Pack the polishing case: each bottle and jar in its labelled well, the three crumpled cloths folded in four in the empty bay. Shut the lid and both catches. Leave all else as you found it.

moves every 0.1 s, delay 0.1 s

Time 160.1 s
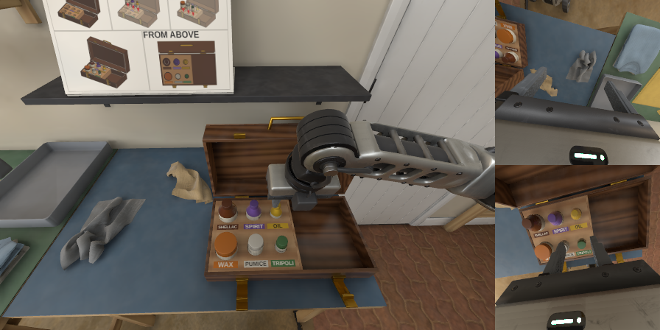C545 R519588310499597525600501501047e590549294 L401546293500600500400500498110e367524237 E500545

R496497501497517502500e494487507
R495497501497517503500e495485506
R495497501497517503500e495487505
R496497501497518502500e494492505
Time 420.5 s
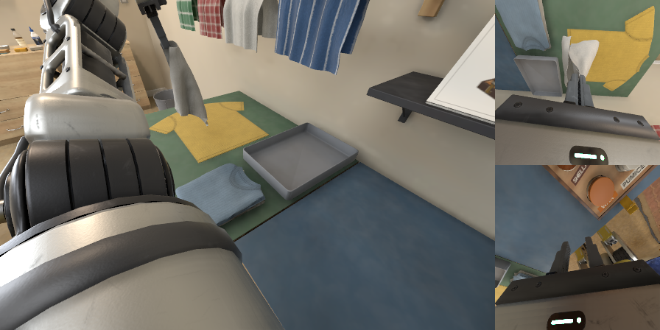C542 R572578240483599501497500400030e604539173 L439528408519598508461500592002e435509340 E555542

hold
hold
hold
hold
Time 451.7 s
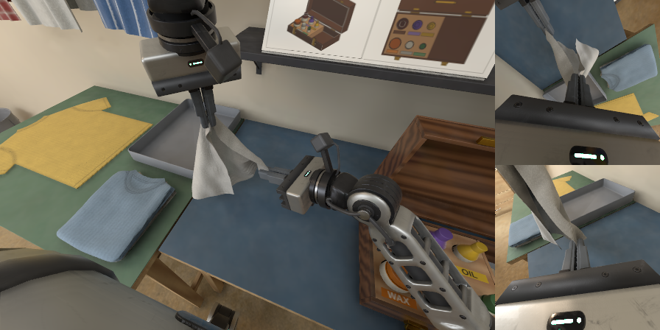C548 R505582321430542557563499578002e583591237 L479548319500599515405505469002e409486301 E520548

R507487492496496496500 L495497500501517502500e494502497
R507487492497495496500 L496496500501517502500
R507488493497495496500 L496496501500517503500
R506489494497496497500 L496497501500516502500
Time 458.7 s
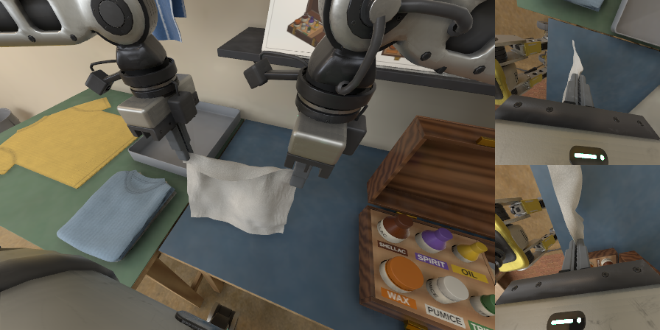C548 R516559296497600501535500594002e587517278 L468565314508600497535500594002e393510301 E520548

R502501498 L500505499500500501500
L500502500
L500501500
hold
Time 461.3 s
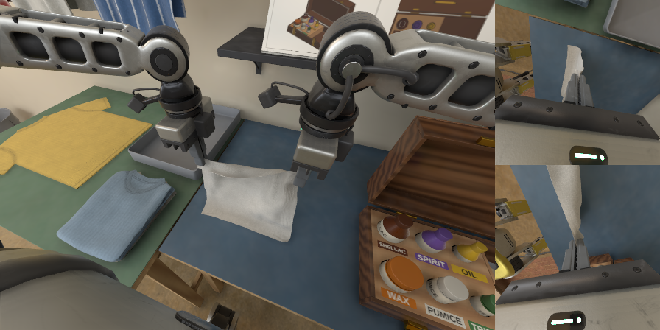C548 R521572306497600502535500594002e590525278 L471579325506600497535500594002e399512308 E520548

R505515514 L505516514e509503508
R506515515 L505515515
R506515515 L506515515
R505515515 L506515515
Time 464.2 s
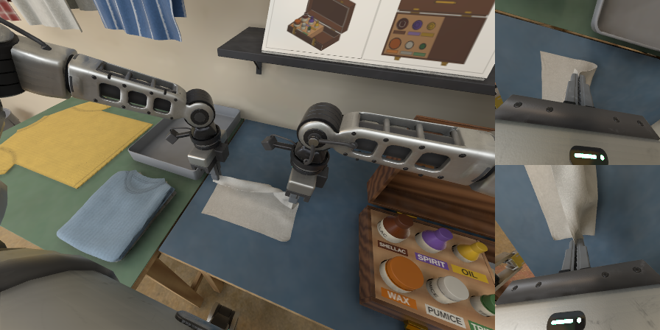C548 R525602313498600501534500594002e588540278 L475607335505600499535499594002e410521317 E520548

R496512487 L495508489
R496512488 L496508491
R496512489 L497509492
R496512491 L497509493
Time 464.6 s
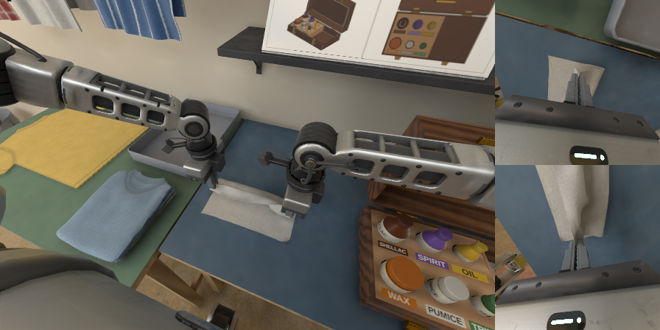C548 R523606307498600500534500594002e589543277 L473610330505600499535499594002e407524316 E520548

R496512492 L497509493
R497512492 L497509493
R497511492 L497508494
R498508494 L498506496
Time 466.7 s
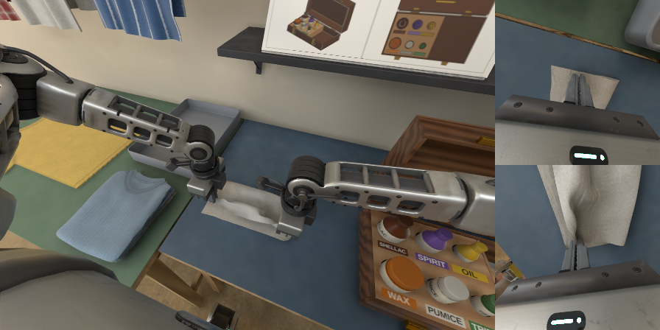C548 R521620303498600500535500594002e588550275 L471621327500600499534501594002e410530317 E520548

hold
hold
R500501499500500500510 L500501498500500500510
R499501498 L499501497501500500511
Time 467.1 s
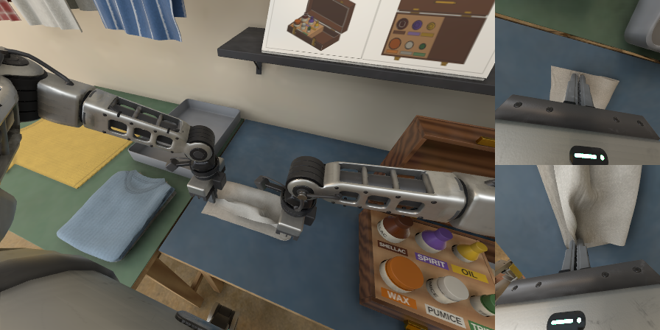C548 R521620303498600500535500594002e588550275 L471622327500600500534500594002e410531317 E520548

R499501497 L499500496
R498500497501499500508 L498501496500500500508
R499500497 L498501496
R499500496500500500507 L498501496500500500508
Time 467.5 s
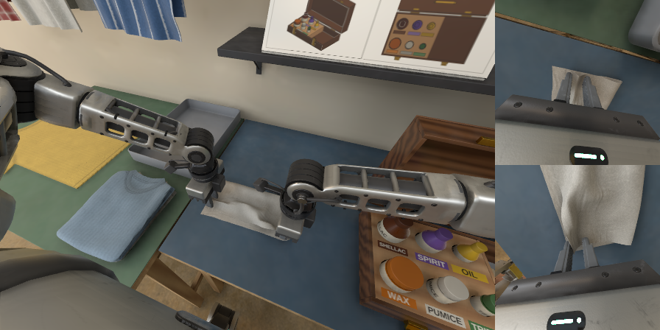C548 R521620302498600501534500594020e587551275 L471622325500600500534500594021e409531317 E520548

R498500496 L498501496
R498500497500500500505 L498501496500500500505
R499500497 L499501496
R499501497 L499502497
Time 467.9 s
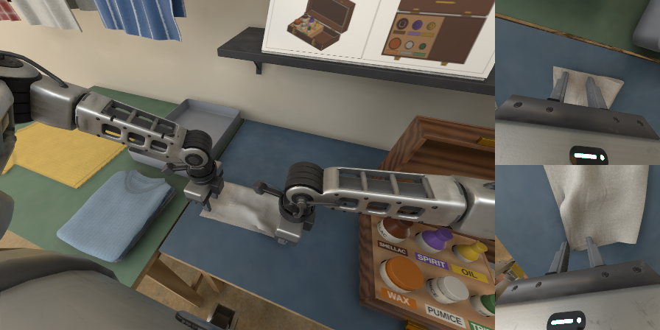C548 R520620300498600501534500594032e587551275 L470622324500600501534499594034e408531316 E520548

L499502498
hold
hold
R500497499500500500503 L499498499
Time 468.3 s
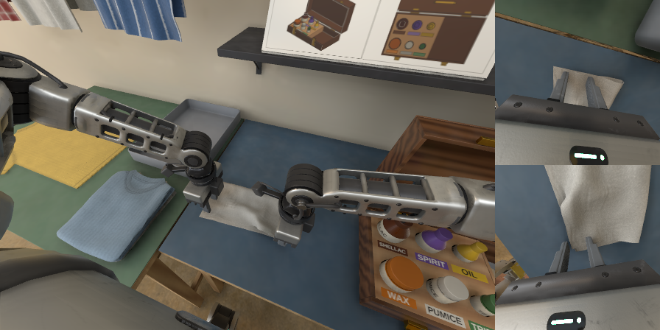C548 R520621300498600501534500594032e587551275 L470622323500600501534499594034e408531316 E520548

R499494497500500500505 L499495499499500500503
R500490498 L499489500
R502485499 L497485500499500499504
R504481501 L496482500499500498500
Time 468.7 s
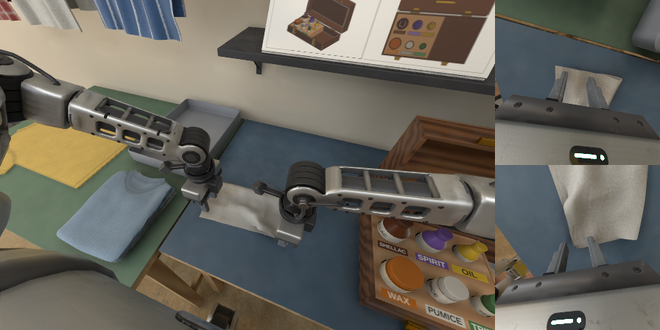C548 R520617299498600501534499594037e588550275 L469619322500600500534500594039e407530315 E520548

R505480503499500500503 L496482499499500497500
R505483503 L497485499499500497500
R504488502 L498489500
R502494501 L499494500
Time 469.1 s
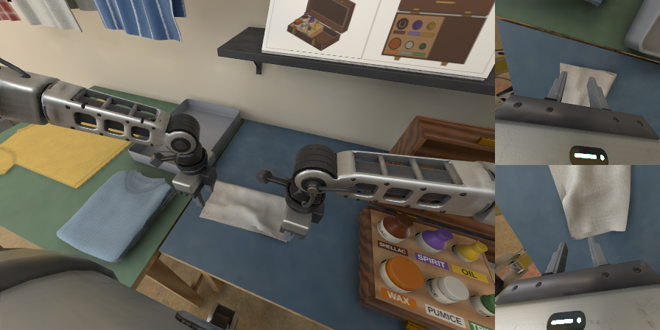C548 R522609300498600500534500594040e590546275 L468612322504600498534500594039e401528312 E520548

R501498500
hold
L500501500500500499500
hold
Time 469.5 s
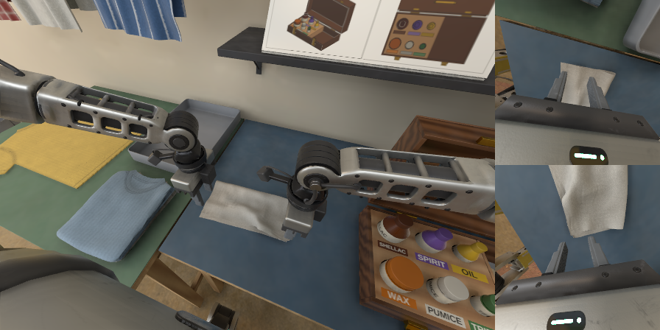C548 R523608300498600500534500594040e591545275 L468611322504600498534500594039e400527311 E520548

L500500500
hold
R498500502500503500500 L498497500
R496500503500506500503 L495495500499500499500
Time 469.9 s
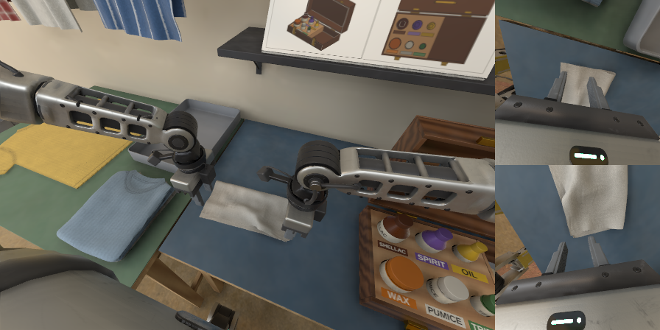C548 R522608300498600500535500594040e591545275 L468611322505600498534500594039e400527311 E520548

R493499505500511500500 L492491500499500498500
R491499507500515499500 L489488500499500498500
R490499508500517499500 L487486499499500497500
R490498509500518500504 L487485499499500497500
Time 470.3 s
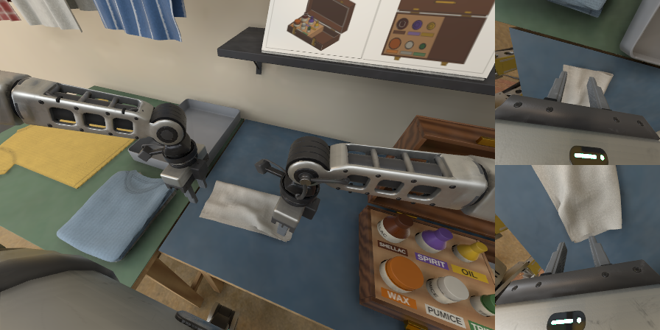C548 R519608302499600500551500586043e588545277 L464606322508600497534500594039e395526307 E520548

R489498509500518500500 L487485499499500497500
R489499509500518500500 L486485499499500497500
R489499509500518499500 L486485499499500497500
R489499509500518499505 L487485499499500497500
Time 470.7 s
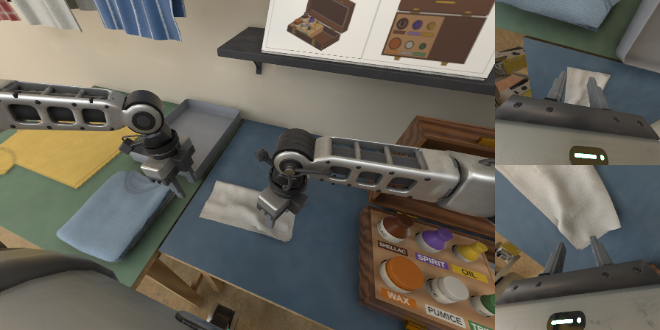C548 R514607306499600500573500568047e582547279 L458599321513599495534500594039e387526298 E520548

R490500508500518500500 L487486499498500498500
R490501508500518500503 L487486499498500497500
R490502508500518500500 L487488499499500497500
R490503508501519500503 L487489499499500497500
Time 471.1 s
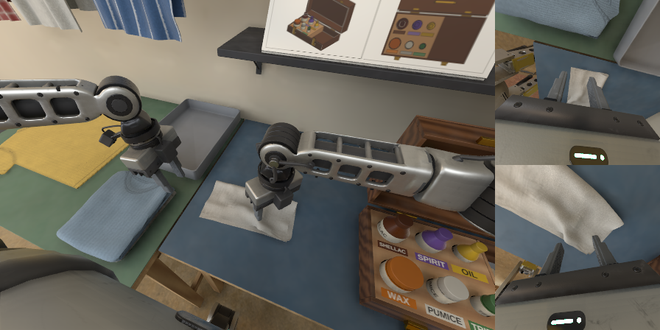C548 R510608310500600500589500546055e577548281 L452593321518598493534500594039e381527290 E520548

R490504509501519500500 L487489499499500497500
R490504508500518500503 L487489499499500498500
R490504508500518500500 L487489499499500497500
R491505508500518500503 L487489499499500497500
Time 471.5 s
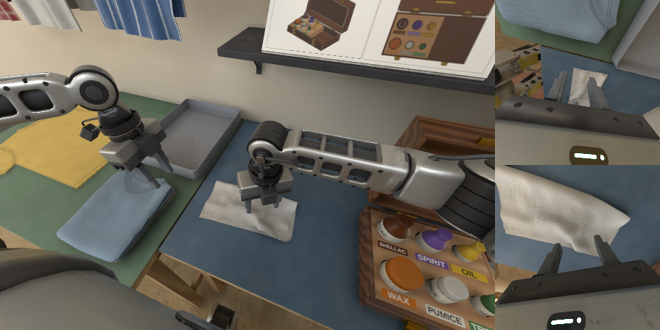C548 R505609314500600500598500519061e571550283 L446588320522597492535500594039e378529282 E520548

R491505508500518500500 L487489499498500497500
R490504508500518500503 L488489499498500497500
R490504508500517500500 L488489499499500497500
R491505507501516500500 L487489499499500498500
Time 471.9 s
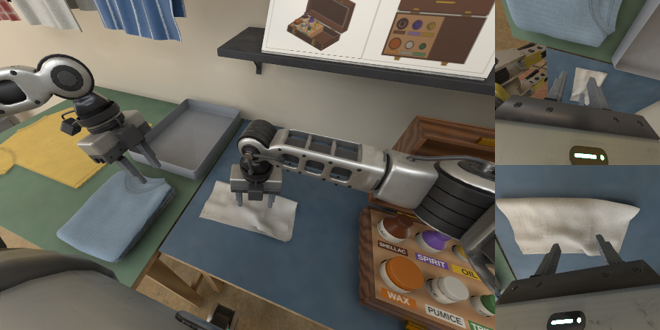C548 R501611317501600500600499491067e565551284 L441583320526596490534500594039e375531276 E520548

R493508506501513500500 L488490499499500498500
R495512505500509500500 L490492500499500497500e498508490
R497515503500506501500 L491494500e498507492
R498515502 L491495500499500498500
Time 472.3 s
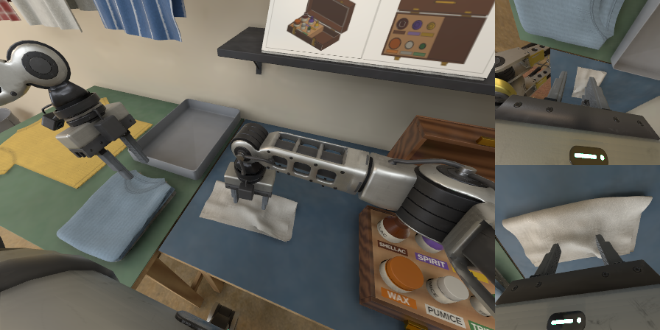C548 R498616320501600500596499474067e561554284 L436579320530595489534500594039e374533271 E520548

R500512501500501500500 L494496500
R499508500 L496497500
R499504500
hold
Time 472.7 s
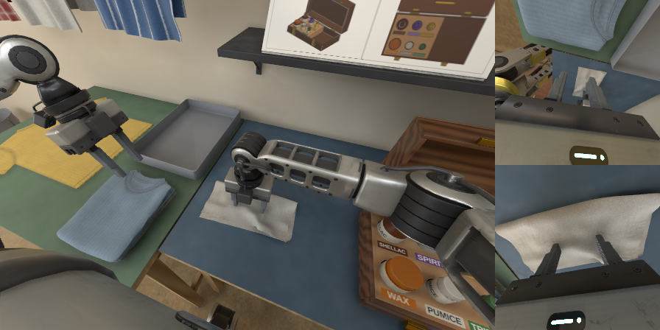C548 R498620320500600500596500472067e559556283 L433578320532594488534500594039e373534269 E520548

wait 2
R501502500
R501504500
R500504500
R499503500
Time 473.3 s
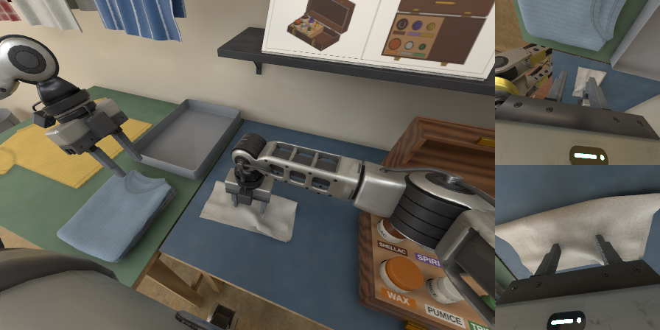C548 R498621320500600500596500472067e559557283 L433578320531594488534500594039e373534269 E520548

R500502500
R500502500
hold
R500502500500500500494
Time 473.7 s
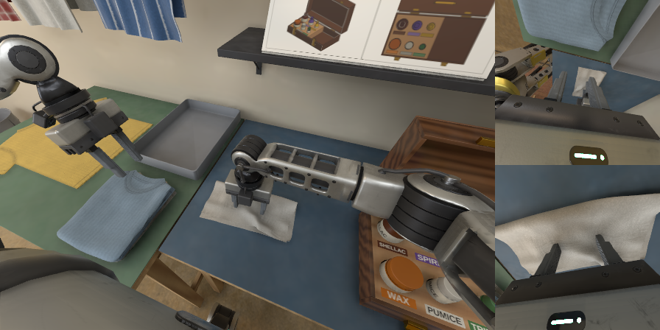C548 R498622320500600500596500472067e559557283 L433578320531594488534500594039e373534269 E520548

hold
R500503500
hold
R500504500500500500494
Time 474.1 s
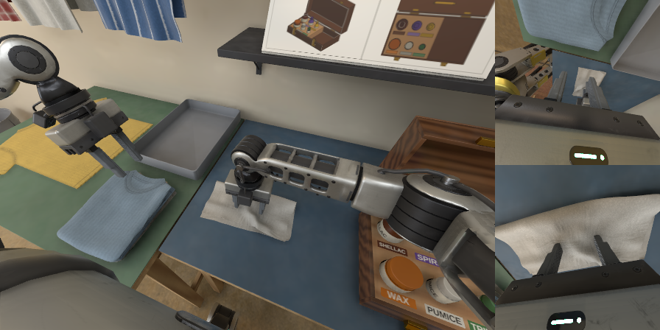C548 R498622320500600500596500472061e559557283 L433578320531594488534500594039e373534269 E520548

hold
R501503500500500500493
hold
R501503499500500500494
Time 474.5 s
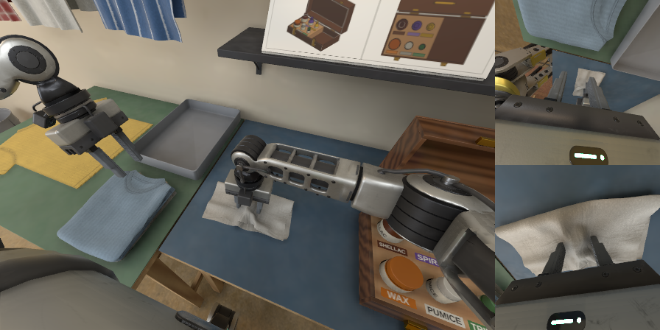C548 R498622320500600500596500472048e559557283 L433578320531594488534500594039e373534269 E520548

hold
R500504500500500499493
hold
R501504500500500500494
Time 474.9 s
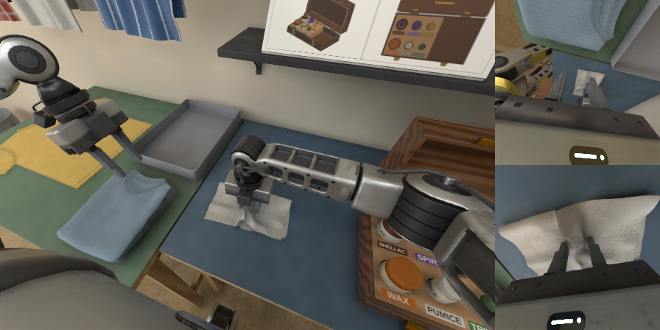C548 R498622320500600501596500472035e559557283 L433578320531594488534500594039e373534269 E520548

hold
R501504499500501500494
hold
R501504500499500500493
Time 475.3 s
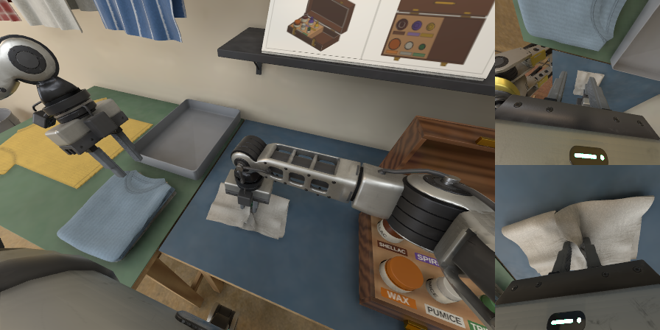C548 R498622320500600501596500471024e559557283 L433578320531594488534500594039e373534269 E520548

hold
R501504499500500499493
hold
R501503499500500500494
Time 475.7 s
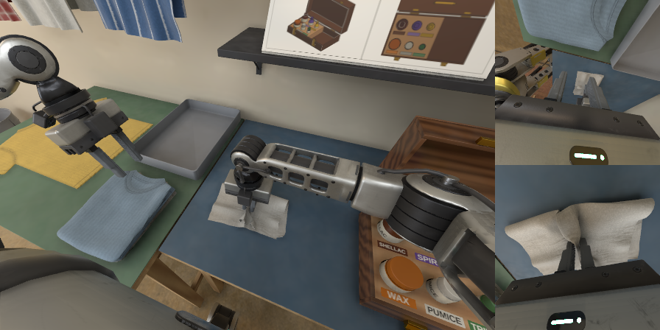C548 R498622320500600501596500472011e559557283 L433578320531594488534500594039e373534269 E520548

R501504500500500500494
R502504500
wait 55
R502501500
R502497500
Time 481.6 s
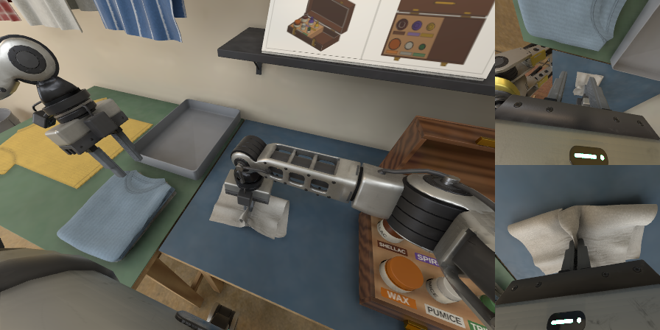C548 R498622320500600501596501472003e559557283 L433578320531594488534500594039e373534269 E520548

R501490500
R500482500499500500500
R500478500
R500478500
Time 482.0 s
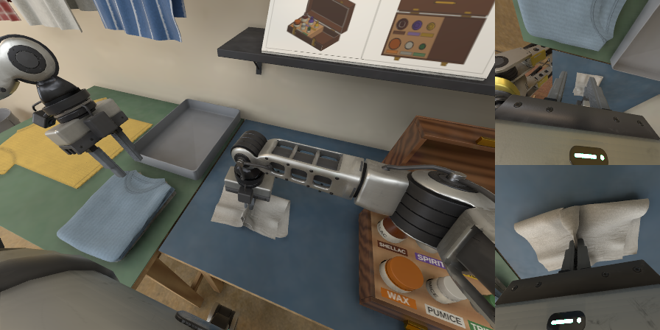C548 R498618320500600500596500471003e560555283 L433578320531594488534500594039e373534269 E520548

R500477499
R500475499
R500473500
R500471500
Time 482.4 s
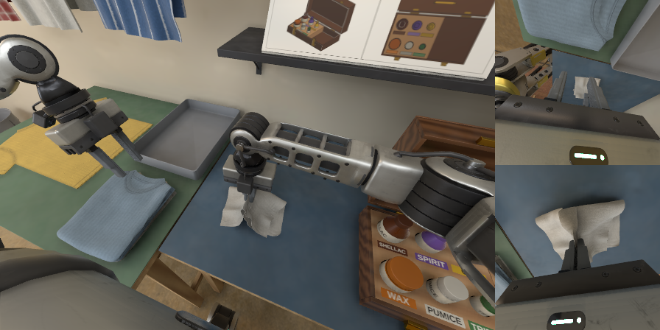C548 R498608320500600500596500472003e561550285 L433578320531594488534500594039e373534269 E520548

R500470499
R500469499
R499470499
R499473499
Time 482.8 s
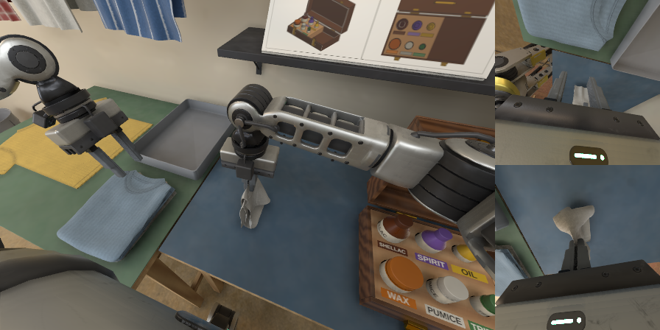C548 R498594320500600500596500471003e562544286 L433578320531594488534500594039e373534269 E520548

R499480500
R500488500
R500494500
hold
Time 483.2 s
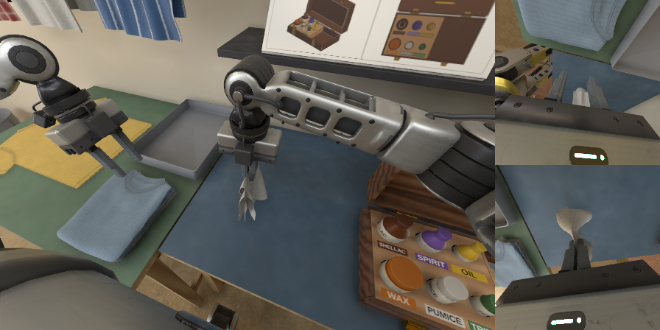C548 R498585319500600500596500472003e562539287 L433578320531594488534500594039e373534269 E520548

hold
hold
hold
hold
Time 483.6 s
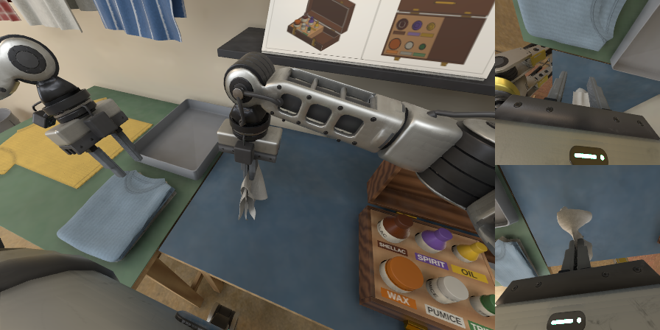C548 R498585319500600500596500472003e562539287 L433578320531594488534500594039e373534269 E520548

hold
hold
hold
hold
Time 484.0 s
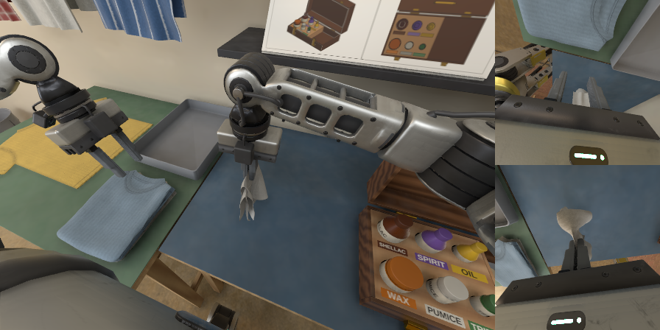C548 R498585319500600500596500472003e562539287 L433578320531594488534500594039e373534269 E520548

hold
hold
hold
hold
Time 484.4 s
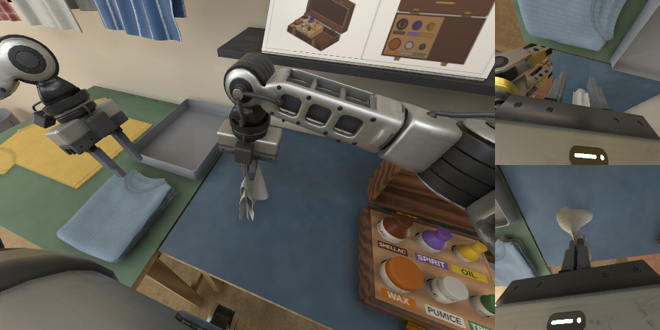C548 R498585319500600500596500472003e562539287 L433578320531594488534500594039e373534269 E520548

hold
hold
R504498498500498500500
R509495496500496500500
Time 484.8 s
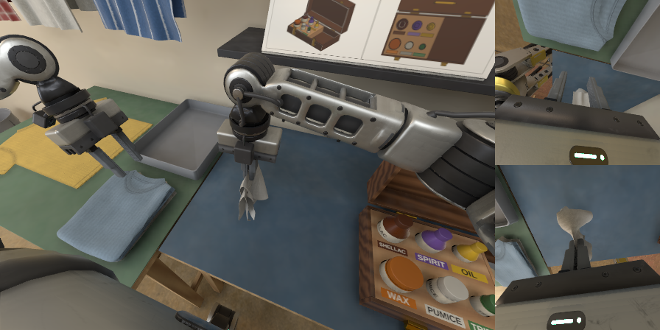C548 R498585319500600500596500472003e562539287 L433578320531594488534500594039e373534269 E520548

R517492494500494500500
R524489491500491500500e526491495
R530486488500488500500e532484493
R534484487500487500500
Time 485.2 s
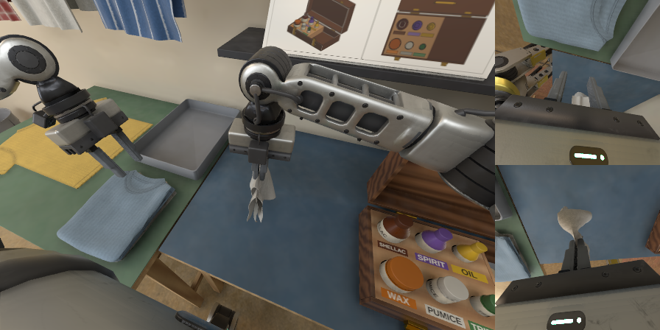C548 R505582317500600500598500481003e569537286 L433578320532594488534500594039e373534269 E520548

R535484486499486500500e535487487
R535484486499486499500e533481486
R535483487500486499500e533484483
R535483486500487500500e531489481
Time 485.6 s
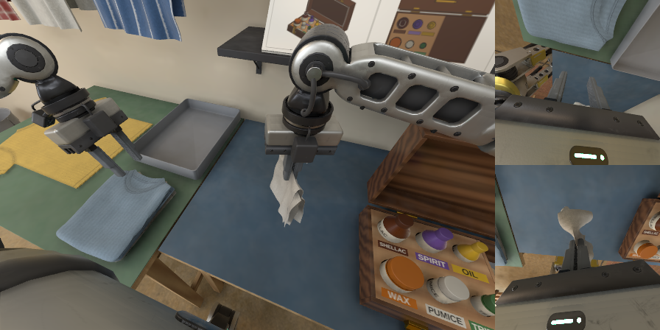C548 R520574311500600500600500502003e584529281 L433577320532594488534500594039e373534269 E520548

R536484486499487500500e529489480
R535484487499486500500e529484477
R535484487500486500500e527483475
R535485486500486500500
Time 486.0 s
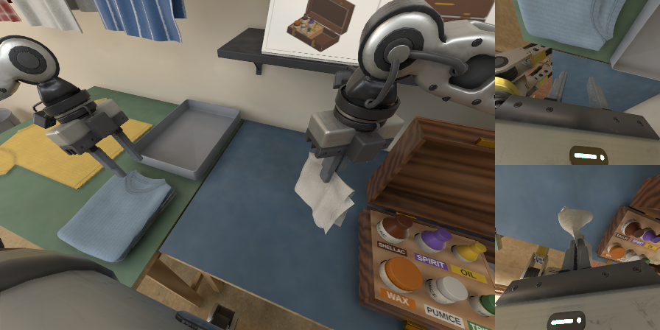C548 R535568305500600500597500522003e598525271 L433578320532594488534500594039e373534269 E520548

R536487486499485500500
R537490486499485500500
R538494486500484499500e523493467
R538497487500483500500e522494465
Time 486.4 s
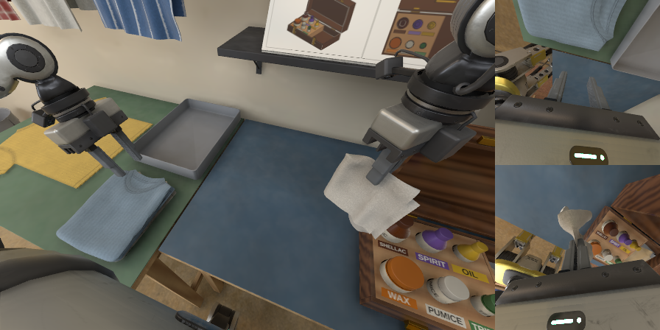C548 R551561299500600500590500543003e610522259 L433577320532594488534500594039e373534269 E520548

R538498487499482500500e519499466
R539499487499482500500
R539499487500483500500
R539499487500483499500
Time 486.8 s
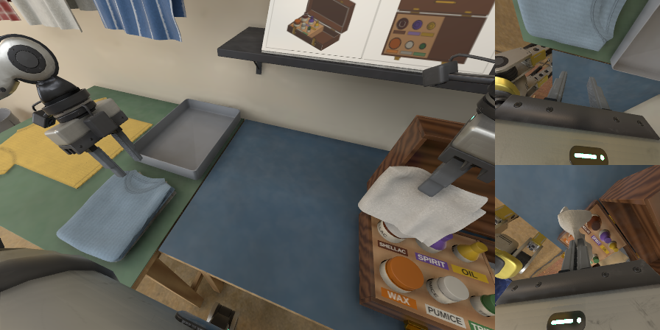C548 R568560293500600500576500565003e619521243 L433578320532594488534500594039e373534269 E520548

R539499487500482499500
R539498487500483500500
R539499487501485499500
R538501488502488498500
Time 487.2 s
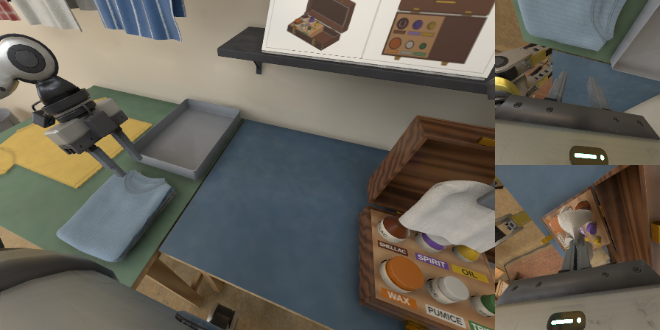C548 R586560287500600500556500583003e623524228 L433577320532594488534500594039e373534269 E520548

R536503489503491498500
R535504490504494498500
R536504490506496497500
R535504491506497497500
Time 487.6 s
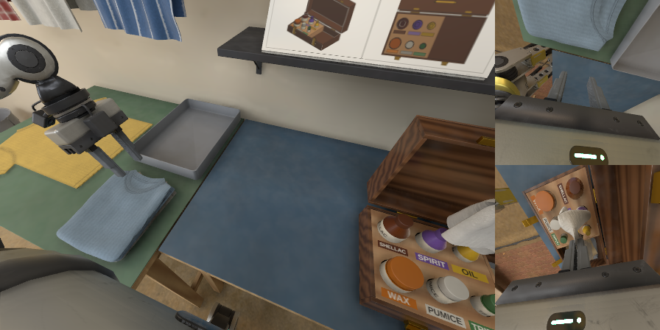C548 R602561282502600505544495590003e625526214 L433577320532594488534500594039e373534269 E520548

R535504491506497497500
R535505491506498497500
R535505490506498497500
R535504490506497497500
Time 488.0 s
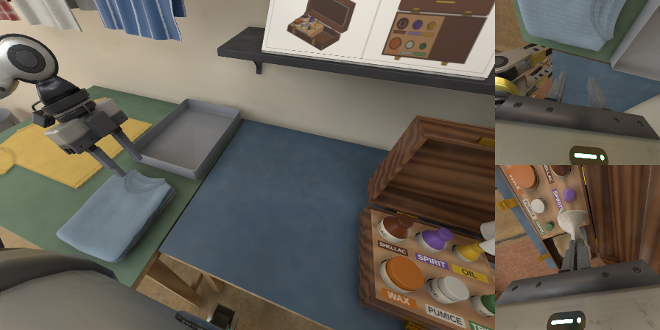C548 R618563278506599514540484590003e624527201 L433577320532594488534500594039e373534269 E520548

R535505491506497497500
R534505491507498497500
R530507493506498497500
R525510496506499497500
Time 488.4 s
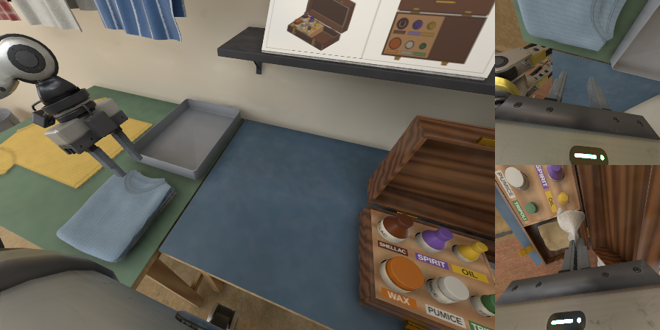C548 R633565274509597524535474590003e621527191 L433577320532594488534500594039e373534269 E520548

R517514500506499497500
R511517502505499497500
R507519505505500498500
R505521506505500498500
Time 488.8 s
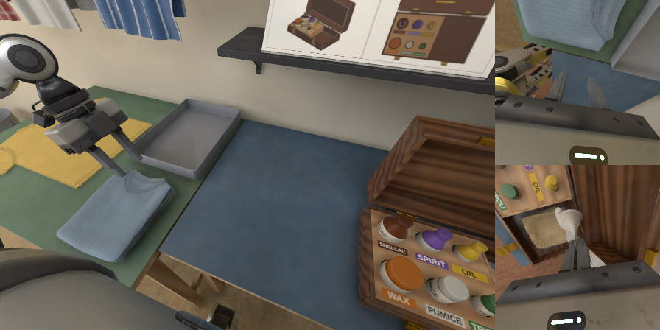C548 R641571274513594532532465588003e619527186 L433577320531594488534500594039e373534269 E520548

R504519506505500498500
R503516505505500499500
R503511503503500499500
R502507501502500499500
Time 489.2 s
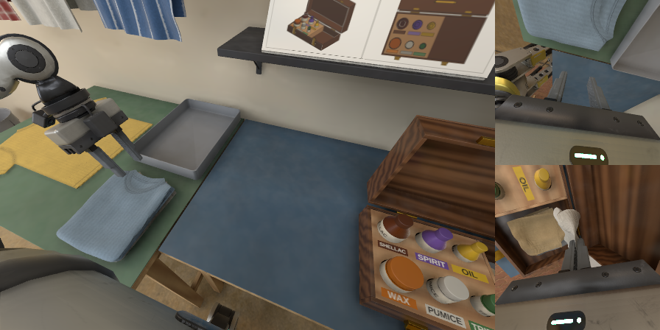C548 R643579276515591539532458585003e618527184 L433577320531594488534500594039e373534269 E520548

R500503501
hold
R500500500
hold
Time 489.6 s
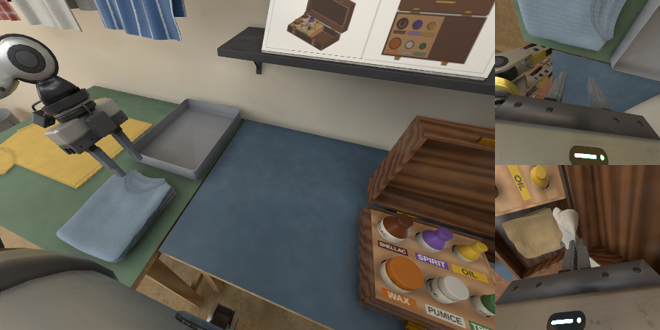C548 R644581277516590541531456584003e618527184 L433577320531594488534500594039e373534269 E520548

hold
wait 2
E496500
E479499
E450498
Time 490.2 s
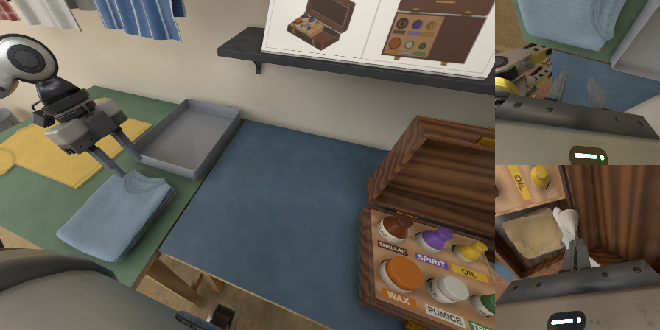C548 R644581277515590541531456584003e618527184 L433577319532594488534500594039e373534268 E520548

E416496
E387495
E367493
E361493
